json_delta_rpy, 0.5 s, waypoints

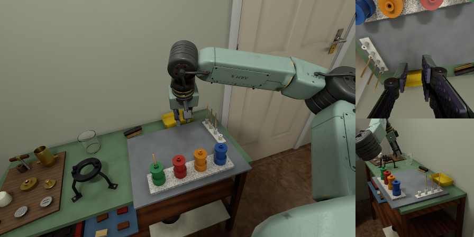R 667 216 236, 35 5 -93, -13 99 1, 22. Base. Camera 184 201 596, 80 6 -60, 1 -100 -8

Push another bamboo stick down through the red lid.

{"arm": {"position": {"x": 133.1, "y": -133.2, "z": -51.0}, "rotation": {"roll": -0.5, "pitch": 0.6, "yaw": -2.1}}, "base": {"forward": -0.1, "left": -0.1, "turn_left": 0.0}}
